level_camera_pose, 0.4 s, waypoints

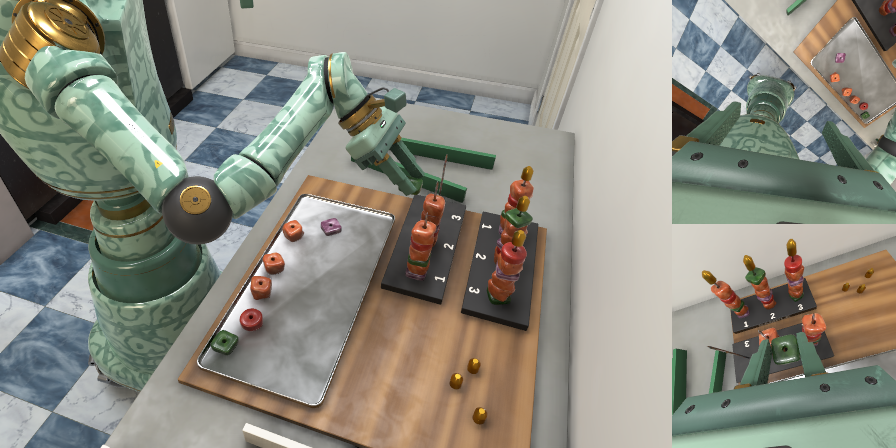R 126 526 659, 64 71 -29, -42 1 -91, 35. L -156 302 904, 0 100 0, 17 0 -98, 110. Base. Camera 1539, 0 69 72, 100 0 0
R532632415564571471458501409035 L461575476500600500517500402110 B500500500

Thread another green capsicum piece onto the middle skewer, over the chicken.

R544629419566571476466501406033
